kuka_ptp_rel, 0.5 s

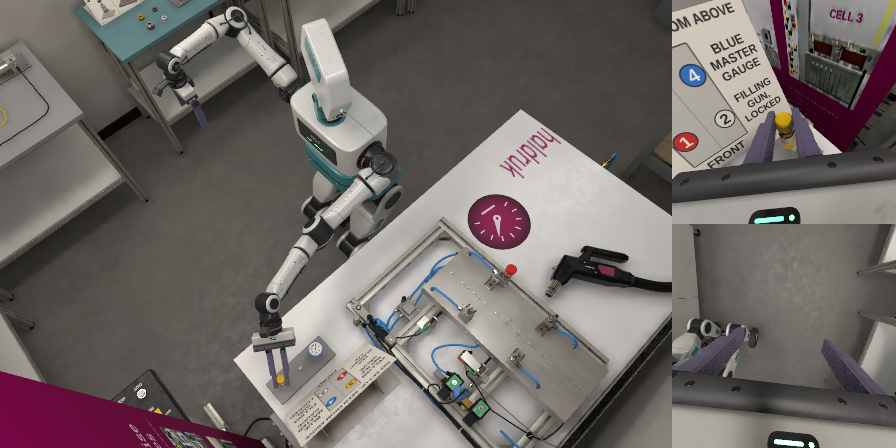R joints -6 124 20 93 -55 99 -167, 379 -441 263, 0 0 -100, 0 -100 0, 128. L joints 74 -4 43 36 100 55 45, 756 507 118, 47 70 -54, 83 -55 0, 26. Torso joints 314. Base. Camera 723 865 1740, -26 -36 -90, -74 67 -6

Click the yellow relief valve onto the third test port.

R: PTP_REL {A1 -0.07, A2 -0.16, A3 -0.10, A4 0.22, A5 -0.15, A6 -0.23, A7 0.09}
L: PTP_REL {A1 -0.31, A2 -3.95, A3 1.85, A4 25.76, A5 5.07, A6 10.61, A7 -20.82}
L: GRIP(0.0)
SET_torso({t1 1.9})
